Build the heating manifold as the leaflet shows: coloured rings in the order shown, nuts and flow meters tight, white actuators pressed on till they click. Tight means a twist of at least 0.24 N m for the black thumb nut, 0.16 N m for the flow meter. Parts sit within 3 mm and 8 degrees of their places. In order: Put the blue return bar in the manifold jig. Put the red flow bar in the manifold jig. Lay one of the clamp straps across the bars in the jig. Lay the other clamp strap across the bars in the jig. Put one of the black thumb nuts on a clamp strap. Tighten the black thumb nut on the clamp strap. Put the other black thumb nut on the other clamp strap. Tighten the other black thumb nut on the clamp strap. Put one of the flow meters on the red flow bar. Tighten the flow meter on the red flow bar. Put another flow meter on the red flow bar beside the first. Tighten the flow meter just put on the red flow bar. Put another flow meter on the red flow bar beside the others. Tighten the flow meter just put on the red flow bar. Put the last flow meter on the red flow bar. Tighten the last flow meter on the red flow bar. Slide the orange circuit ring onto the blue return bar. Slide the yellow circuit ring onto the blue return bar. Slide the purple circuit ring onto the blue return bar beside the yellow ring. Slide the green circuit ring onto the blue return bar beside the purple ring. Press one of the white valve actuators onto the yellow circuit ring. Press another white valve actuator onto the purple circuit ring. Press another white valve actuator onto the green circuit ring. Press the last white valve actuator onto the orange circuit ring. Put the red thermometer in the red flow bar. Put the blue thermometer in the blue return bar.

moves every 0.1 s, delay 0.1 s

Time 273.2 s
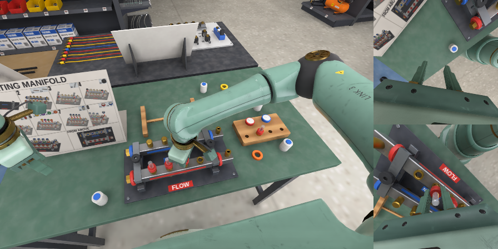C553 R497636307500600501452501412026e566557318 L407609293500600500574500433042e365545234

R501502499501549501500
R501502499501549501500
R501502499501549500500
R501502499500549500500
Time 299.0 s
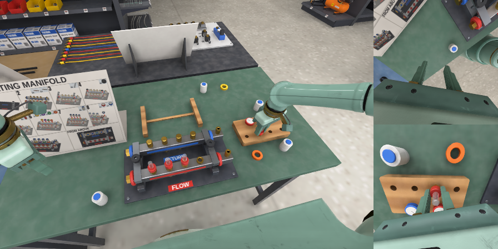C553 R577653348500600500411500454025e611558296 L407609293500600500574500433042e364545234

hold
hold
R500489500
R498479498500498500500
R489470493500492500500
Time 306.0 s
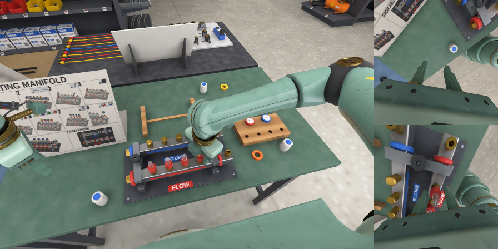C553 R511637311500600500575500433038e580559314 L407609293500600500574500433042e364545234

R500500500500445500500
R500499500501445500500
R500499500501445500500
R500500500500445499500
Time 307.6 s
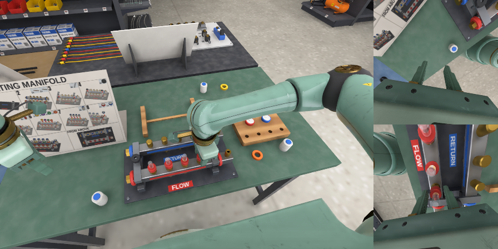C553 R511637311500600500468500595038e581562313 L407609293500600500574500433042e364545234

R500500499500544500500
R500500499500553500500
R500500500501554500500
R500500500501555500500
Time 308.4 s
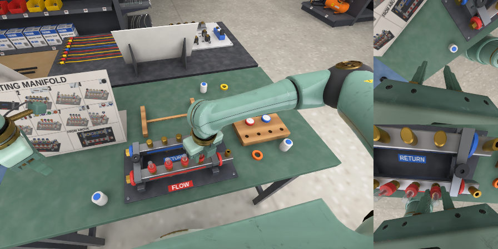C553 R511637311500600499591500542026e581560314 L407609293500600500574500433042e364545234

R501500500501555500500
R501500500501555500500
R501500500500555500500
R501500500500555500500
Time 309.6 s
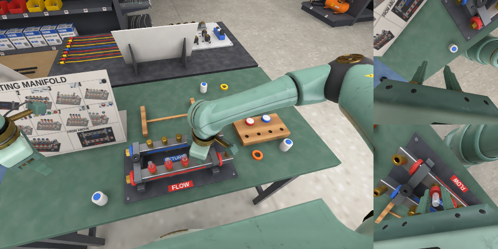C553 R510637311500600500456500410026e580557315 L407609293500600500574500433042e365545234

R501500499500555500500
R501500499500555500500
R501500499500556500500
R501500499500555500500
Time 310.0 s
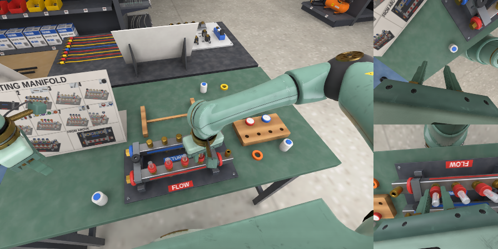C553 R511637311500600500404500470026e579556315 L407609293500600500574500433042e365545234

R501500499500555500500
R501500499500555500500
R501500499500552500500
R501500499500533500500
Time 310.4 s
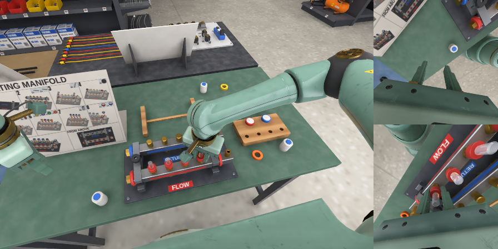C553 R511637311500600500413500549026e579555315 L407609293500600500574500433042e365545234

R500500499500512500500
hold
hold
R500500499500498500515
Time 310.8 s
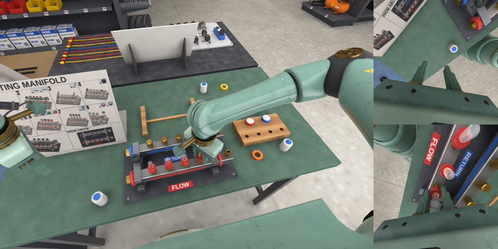C553 R511637311500600500424500565026e579555316 L407609293500600500574500433042e364545234

R500500499500493500512
R500500500500475500500
R500499500500456500500
R501499500500447500500
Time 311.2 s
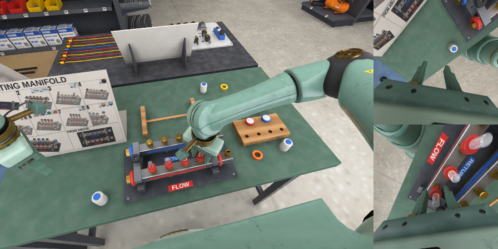C553 R511638311500600500410500544038e579555316 L407609293500600500574500433042e364545234

R501500500500445500500
R500500500500445500500
R500500500500445500500
R500499500500445500500
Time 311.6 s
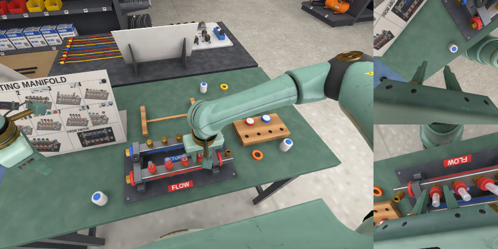C553 R511637311500600500406500465038e579556315 L407609293500600500574500433042e364545234

R500499500500445500500
R500500499500445500500
R500500499500445499500
R501500500500445499500
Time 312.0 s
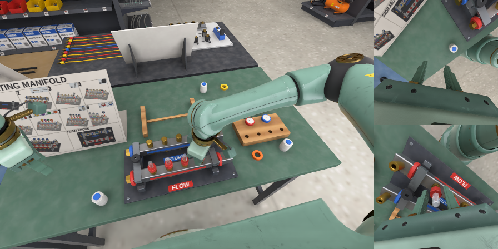C553 R511638311500600500462500407038e580557315 L407609293500600500574500433042e364545234

R500500500500445500500
R500500500500445500500
R500499500500445500500
R500499500500445500500
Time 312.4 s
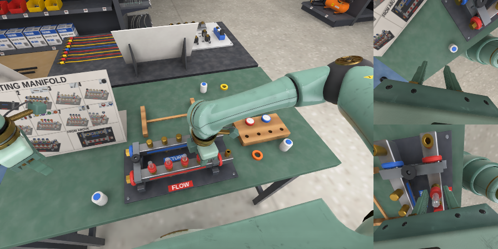C553 R511638311500600500542500409038e580558315 L407609293500600500574500433042e364545234

R500500499500445500500
R501500499500445500500
R501500500500446500500
R500500500500445500500
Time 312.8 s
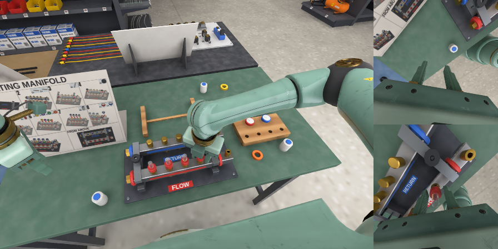C553 R511638311500600500595499468038e580559314 L407609293500600500574500433042e365545234

R499499500500445500500
R500499500500444500500
R500500499500445500500
R500500499500445500500
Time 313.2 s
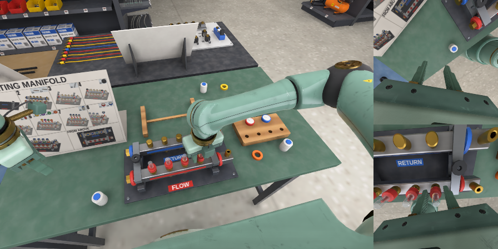C553 R511637311501600500588500548038e581560314 L407609293500600500574500433042e365545234

R500500500500446500500
R500500500500446500500
R500499500500445500500
R501499500500445500500
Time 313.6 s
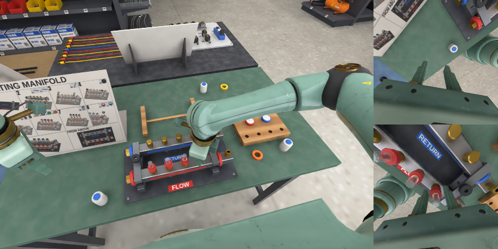C553 R510638311501600500525500597038e581562313 L407609293500600500574500433042e364545234

R501500500500448500500
R500500499500467500500
R500500499500489500462
R500500500499500500500
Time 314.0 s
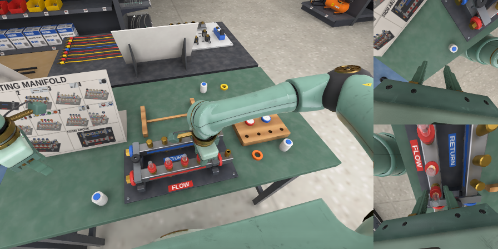C553 R511637311500600500467500594038e581562313 L407609293500600500574500433042e364545234

R500499500499507500500
R500499500500526500500
R500499500500545500500
R500499500500553500500
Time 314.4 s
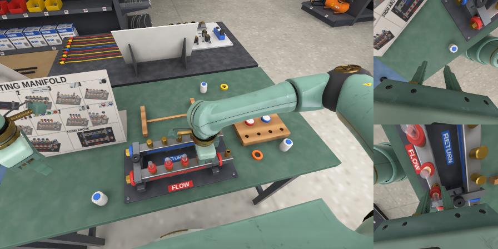C553 R511638311500600500491500600026e581562313 L407609293500600500574500433042e364545234

R500499500500555500500
R500499500500555500500
R500499500501555500500
R500499500501556500500
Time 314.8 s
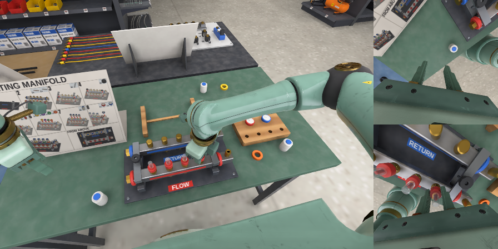C553 R511638311500600500566500575026e581561314 L407609293500600500574500433042e364545234

R500499500500556500500
R500499500501555500500
R501500500501555500500
R501500500500555500500
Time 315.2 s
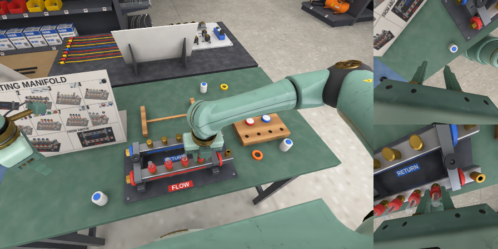C553 R511638311500600499600500502026e580560314 L407609293500600500574500433042e364545234

R501500500501555500500
R501500500501555500500
R501500500500555500500
R501500500500555500500
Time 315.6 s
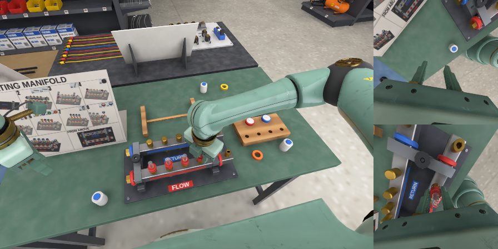C553 R511638311500600500570500428026e580559314 L407609293500600500574500433042e365545234

R501500500500555500500
R501500500500555500500
R501500500500555500500
R501500500500555500500
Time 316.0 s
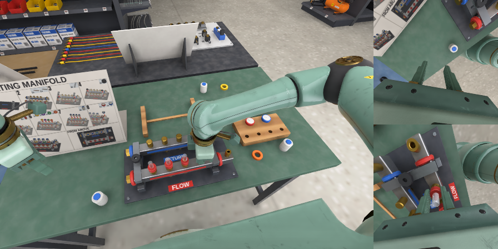C553 R511638311500600500495500400026e580558315 L407609293500600500574500433042e365545234

R501500500500555500500
R501500499500555500500
R501500499500555500500
R501500499500555500500
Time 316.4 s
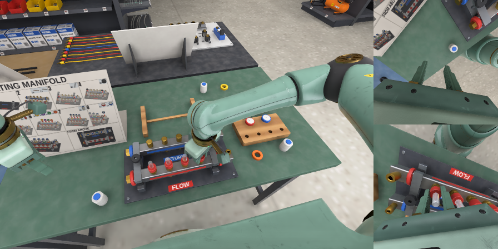C553 R511638311500600500424500435026e580557315 L407609293500600500574500433042e365545234

R501500499500555500500
R501500499500555500500
R501500499500555500500
R501500499500555500500
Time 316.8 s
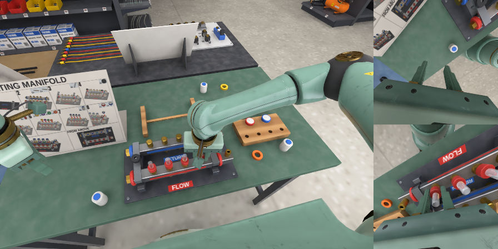C553 R511638311500600500401500511026e579556315 L407609293500600500574500433042e365545234

R501500499500551500500
R501500499500533500500
hold
R500499499500502500500
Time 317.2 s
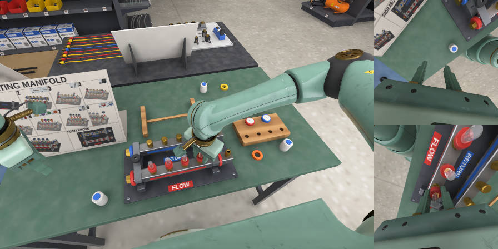C553 R511638311500600500424500565026e579556315 L407609293500600500574500433042e365545234

hold
hold
R500499499500498500515
R501499499500493500512
R501500500500475500500
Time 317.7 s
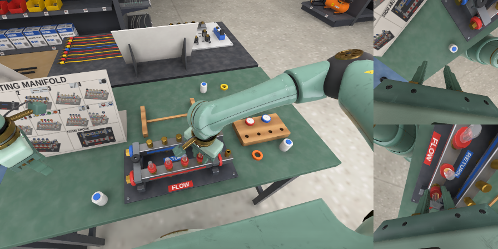C553 R511638311500600500424500565041e579555315 L407609293500600500574500433042e365545234

R500500500500456500500
R500500500500446500500
R500499500500445500507
R500499500500445500500
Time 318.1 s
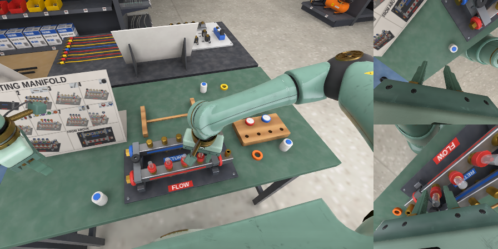C553 R511638311500600500401500514038e579556315 L407609293500600500574500433042e365545234

R500500500500445499500
R500500500500445499500
R500500499500445500500
R501500499500446500500
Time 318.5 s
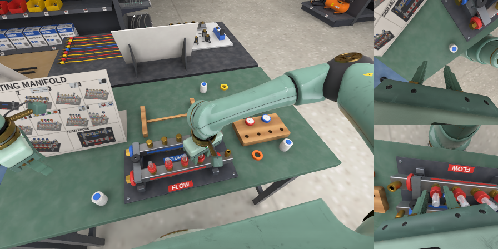C553 R511638311500600500422500437038e579557315 L407609293500600500574500433042e364545234

R501500500500445500500
R500499500500445500500
R500499500500445500500
R500500500500444500500
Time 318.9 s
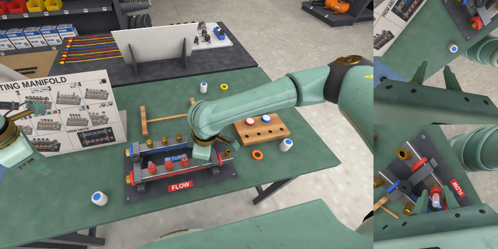C553 R511638311500600500491500400038e580558315 L407609293500600500574500433042e364545234

R500500500500445500500
R500500499500446500500
R500500499500445500500
R500500500500445500500
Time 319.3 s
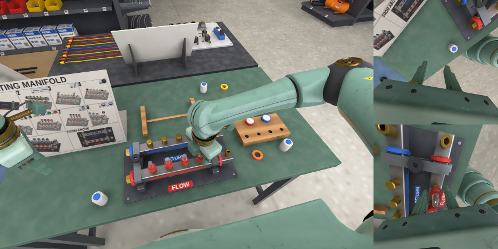C553 R511638311500600499567500426038e580559314 L407609293500600500574500433042e364545234

R500499500500445500500
R500499500500445500500
R500499500500445500500
R500500500500445500500
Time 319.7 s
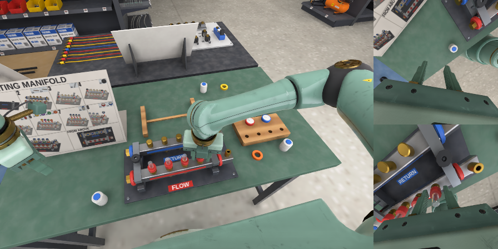C553 R511638311500600499600500499038e580560314 L407609293500600500574500433042e364545234

R501500499500445500500
R501500499500445500500
R500500500500446501500
R500500500500445501500
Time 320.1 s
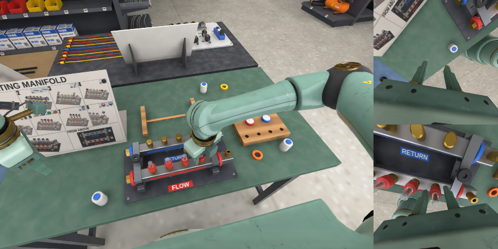C553 R511638311501600500569500572038e581561314 L407609293500600500574500433042e364545234

R500499500500445500500
R500499500500445500500
R500500500500448500500
R500500499500468500500
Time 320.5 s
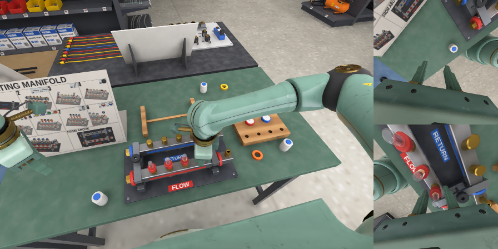C553 R511638311500600500494500600038e581562313 L407609293500600500574500433042e365545234

R500500499500489500462
R500499500500500500500
R500499500500507500500
R500499500500524500500
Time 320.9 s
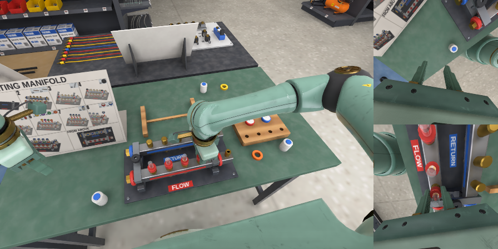C553 R511638311500600500467500594026e581563313 L407609293500600500574500433042e364545234

R500499500500542500500
R500500500500551500500
R501500500500552500500
R501500500500553500500
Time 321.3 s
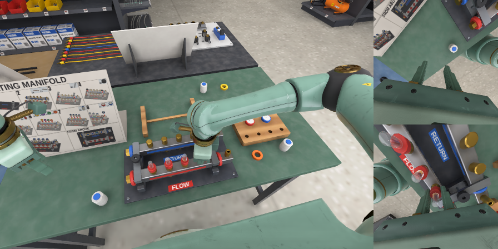C553 R511638311500600500519500598026e581562313 L407609293500600500574500433042e364545234

R501500500500553500500
R500500500500552500500
R500500500500552500500
R500500500500553500500
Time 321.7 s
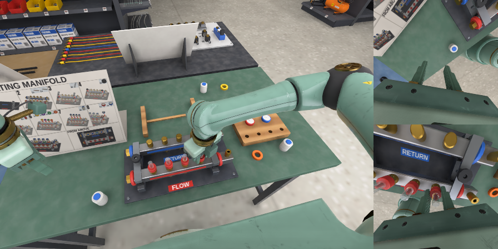C553 R511638311500600500582500557026e581561314 L407609293500600500574500433042e365545234

R501500500500552500500
R501500500500552500500
R501500500500552500500
R501500500500552500500
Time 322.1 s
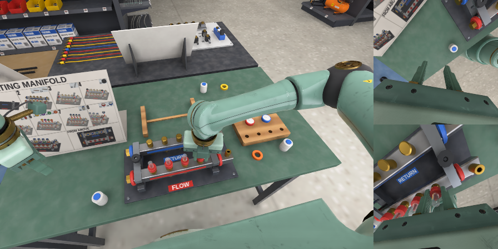C553 R511638311500600500598500482026e581560314 L407609293500600500574500433042e365545234

R501500500500553500500
R501500500500553500500
R501500500500553500500
R501500500500552500500
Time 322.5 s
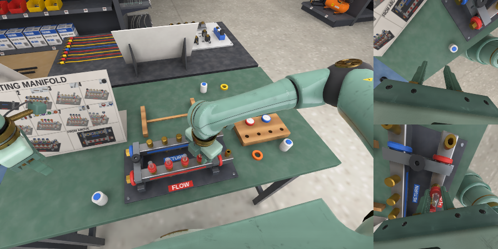C553 R511638311500600500557500418026e581559314 L407609293500600500574500433042e365545234

R501500500500552500500
R501500500500552500500
R501500500500552500500
R501500500500553500500
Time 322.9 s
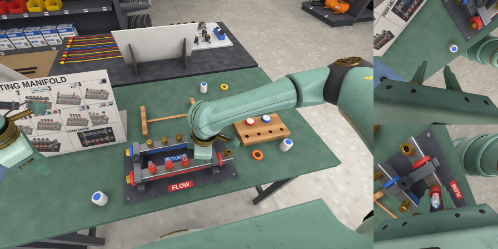C553 R511638311500600500484500401026e580559314 L407609293500600500574500433042e365545234

R501500500500553500500
R501500499500552500500
R501500499500552500500
R501500499500552500500
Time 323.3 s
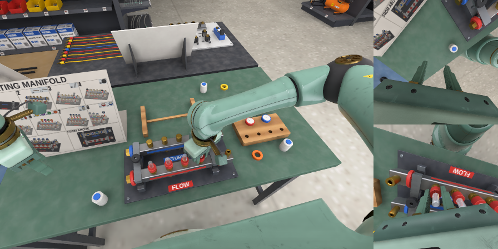C553 R511638311500600500419500442026e580558315 L407609293500600500574500433042e365545234

R501500499500552500500
R501500499500552500500
R501500499500549500500
R501500499500532500500
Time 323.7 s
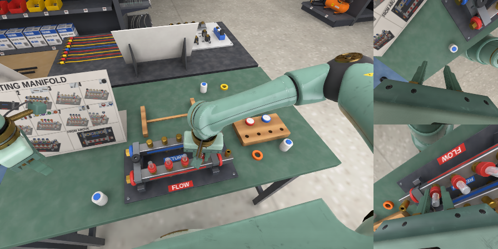C553 R511638311500600500401500514026e579557315 L407609293500600500574500433042e365545234

R501500499500512500500
R501500500
hold
R501500500500502500515
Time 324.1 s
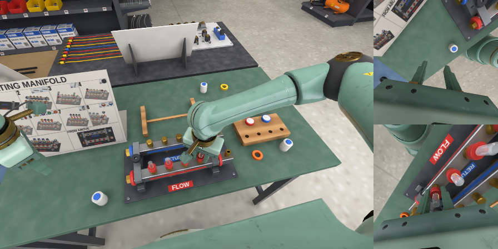C553 R511638311500600500409500540026e579557315 L407609293500600500574500433042e365545234

R501500500500502500513
hold
hold
hold
hold
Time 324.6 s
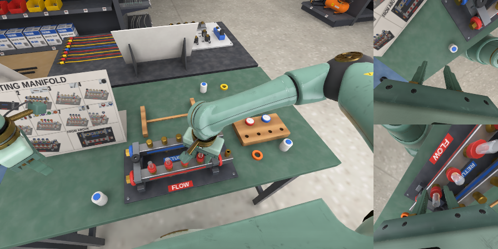C553 R511638311500600500409500542039e579557315 L407609293500600500574500433042e364545234

R500489500
R502478501500498500525
R509472508500492500500
R518474516500486500500
